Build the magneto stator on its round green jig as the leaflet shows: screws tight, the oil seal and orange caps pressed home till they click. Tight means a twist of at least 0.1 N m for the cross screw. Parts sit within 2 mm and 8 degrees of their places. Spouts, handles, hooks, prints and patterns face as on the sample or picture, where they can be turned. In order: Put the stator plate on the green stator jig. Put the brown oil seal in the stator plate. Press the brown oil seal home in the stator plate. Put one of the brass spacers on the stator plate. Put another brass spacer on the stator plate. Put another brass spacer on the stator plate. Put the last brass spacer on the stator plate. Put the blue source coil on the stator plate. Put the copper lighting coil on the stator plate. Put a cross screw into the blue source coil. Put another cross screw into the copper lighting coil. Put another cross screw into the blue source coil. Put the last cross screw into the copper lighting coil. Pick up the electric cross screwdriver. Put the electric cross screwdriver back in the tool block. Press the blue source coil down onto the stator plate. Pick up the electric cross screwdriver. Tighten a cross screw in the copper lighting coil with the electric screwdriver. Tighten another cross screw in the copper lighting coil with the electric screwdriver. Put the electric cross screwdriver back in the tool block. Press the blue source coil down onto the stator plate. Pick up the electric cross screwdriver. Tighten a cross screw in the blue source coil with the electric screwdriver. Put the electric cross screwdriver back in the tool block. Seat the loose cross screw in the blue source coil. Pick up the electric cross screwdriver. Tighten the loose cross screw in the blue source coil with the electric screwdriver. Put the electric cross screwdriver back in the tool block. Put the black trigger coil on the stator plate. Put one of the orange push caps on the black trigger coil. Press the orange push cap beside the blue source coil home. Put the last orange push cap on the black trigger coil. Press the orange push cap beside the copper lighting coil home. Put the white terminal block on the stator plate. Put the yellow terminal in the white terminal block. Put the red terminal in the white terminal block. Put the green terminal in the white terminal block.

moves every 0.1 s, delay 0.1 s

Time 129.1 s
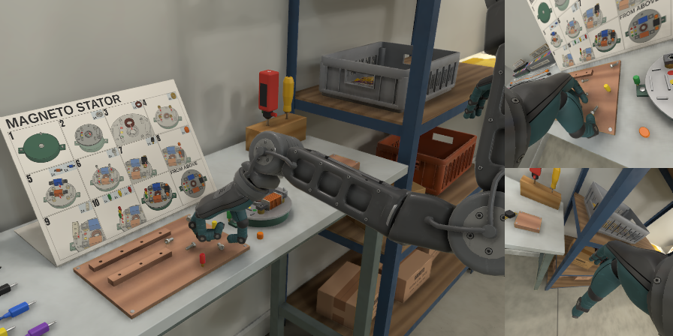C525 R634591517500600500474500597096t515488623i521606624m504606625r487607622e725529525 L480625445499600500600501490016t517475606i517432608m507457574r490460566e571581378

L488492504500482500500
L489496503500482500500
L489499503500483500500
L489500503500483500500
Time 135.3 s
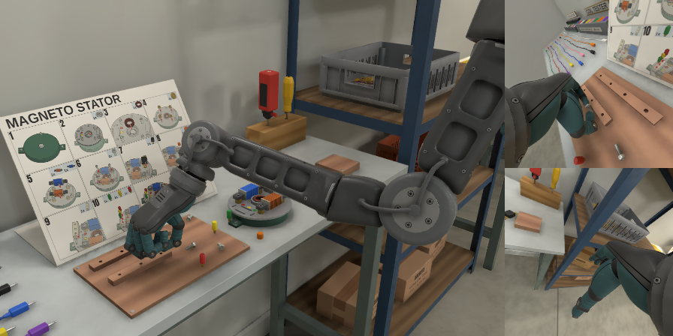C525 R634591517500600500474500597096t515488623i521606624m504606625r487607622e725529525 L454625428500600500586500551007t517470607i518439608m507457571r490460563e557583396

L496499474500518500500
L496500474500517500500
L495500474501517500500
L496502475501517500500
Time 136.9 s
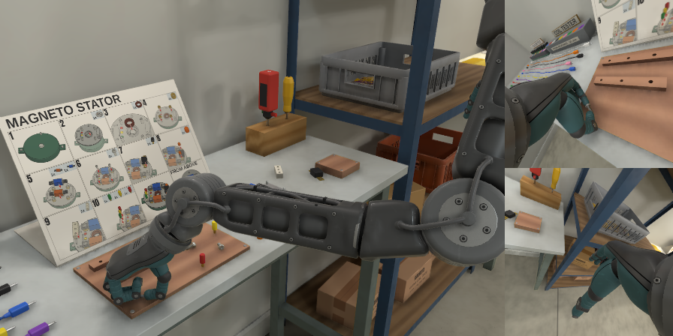C525 R634591517500600500474500597096t515488623i521606624m504606625r487607622e725529525 L450631408499600501600501504007t518469606i518439608m507457571r490460563e560577377

Lt500506502i500494500
Lt499504500i499493500m500500501r500500501
Li499494500m500500502r500500502
Li499497500
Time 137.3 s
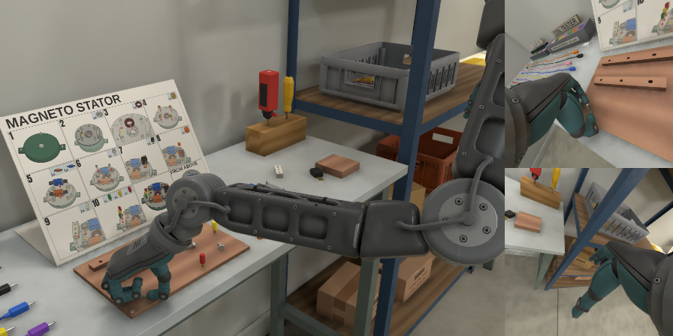C525 R634591517500600500474500597096t515488623i521606624m504606625r487607622e725529525 L450631408499600501600501504015t517474607i517433608m507457572r490460564e560577377

hold
Lm500500501r500500501
L500498500
L500488500
L500478503
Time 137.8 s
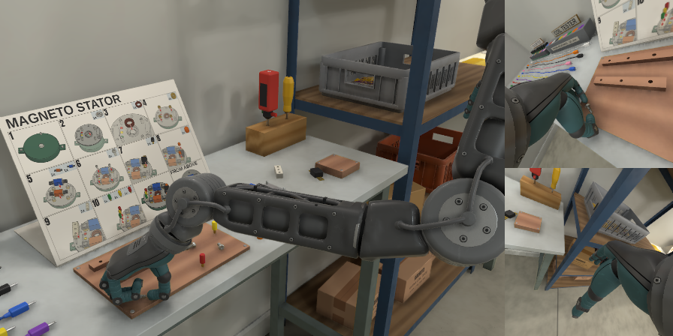C525 R634591517500600500474500597096t515488623i521606624m504606625r487607622e725529525 L450630408499600501600501504016t517475606i517431608m507457574r490460566e560576376

L502474514500502500500i500501500
L505477527500504500500e495497499
L508486540500506500500
L510496548500507500500
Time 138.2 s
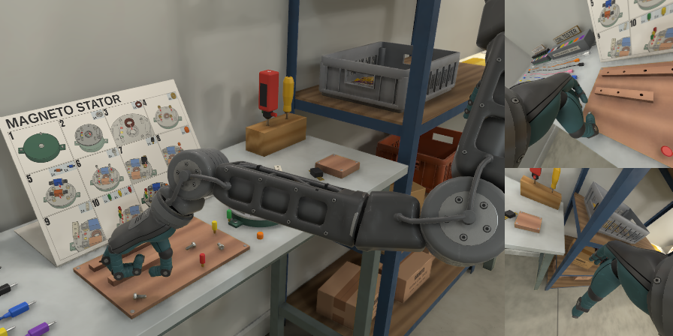C525 R634591517500600500474500597096t515488623i521606624m504606625r487607622e725529525 L452620416499600500600501500016t517475606i517432608m507457574r490460566e559576376

L511500552500508500500
L511500552500508500500
L510500551500508500500
L511500551501508499500
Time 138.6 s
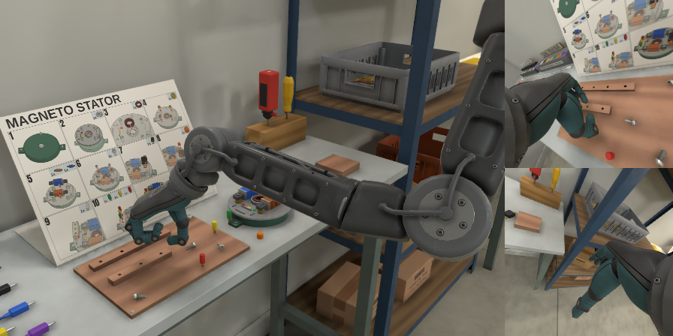C525 R634591517500600500474500597096t515488623i521606624m504606625r487607622e724529525 L456620438499600500599501489015t517475606i517432608m507457574r490460566e556578384

L511500552501508499500e488502518
L511501551500507500500
L510504548500507500500
L509509543500507500500
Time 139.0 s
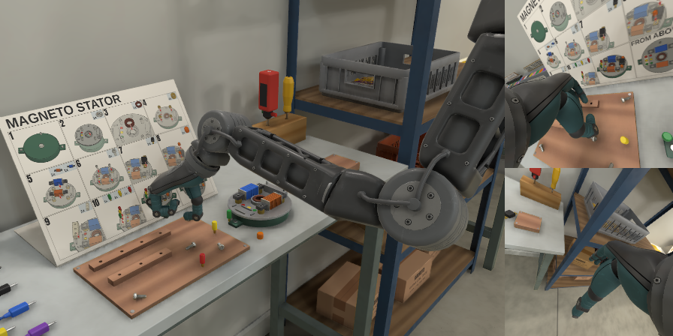C525 R633591517500600500474500597096t515488623i521606624m504606625r487607622e724529525 L461621460499600500598501478015t517475606i517432608m507457574r490460566e551579393

L506515528
L503518513500502500500
L501514503
hold
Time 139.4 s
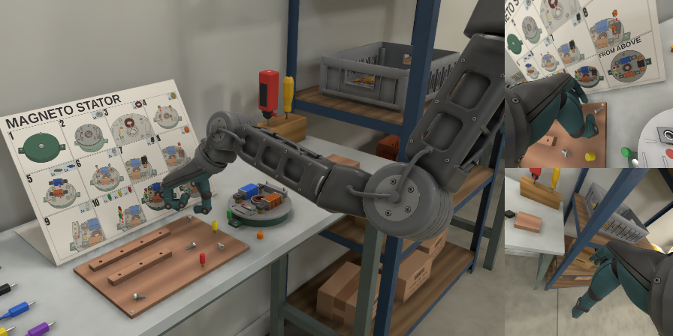C525 R634591517500600500474500597096t515488623i521606624m504606625r487607622e724529525 L463627470500600500596500473015t517475606i517432608m507457574r490460566e551581398

hold
hold
hold
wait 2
L501504502t500498499i500503499
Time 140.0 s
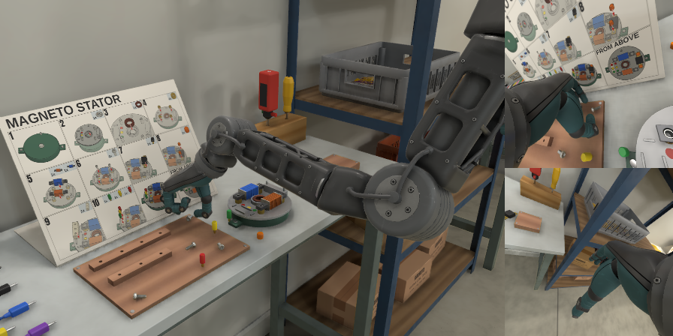C525 R634591517500600500474500597096t515488623i521606624m504606625r487607622e725529525 L463628470500600500596500473015t517475606i517432608m507457574r490460566e551581397

L501509503t501490497i502510496m500500498r500500498
L501510503t500496499i500504499m499500500r500500499
L500508501t501489496i502510496m500500498r500500498
L500505500t500501501i500501501m500500501r500500501
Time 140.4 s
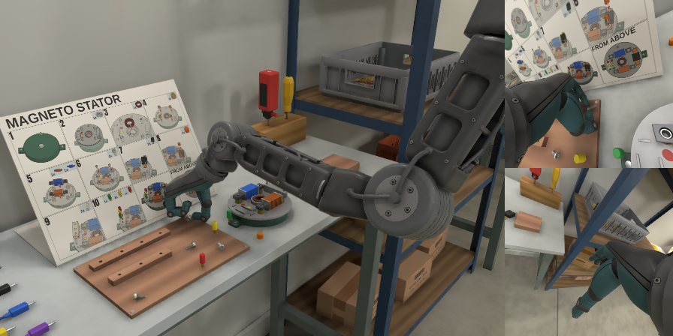C525 R634591517500600500474500597096t515488623i521606624m504606625r487607622e725529525 L463631471500600500596500473005t517467604i518439606m506457573r490460565e551581399

Lt501495498i501506498m500500498r500500499
Lt500506503i499493503m500500502r500500502
L500500500
hold
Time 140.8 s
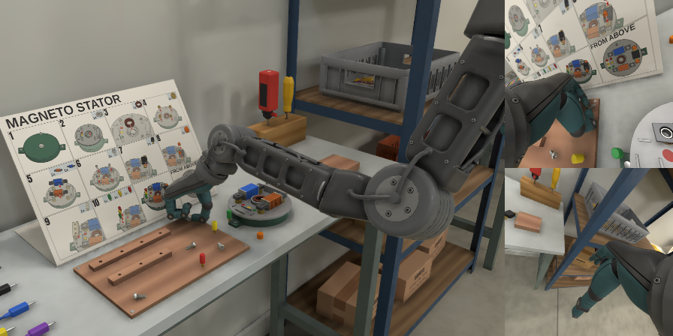C525 R634591517500600500474500597096t515488623i521606624m504606625r487607622e725529525 L464632471500600500596500473007t518469606i518437607m506457574r490460566e551581399

Lt500496501i500504501
Lt500495500i500504501
Li500505501
Lt500498500i501505500
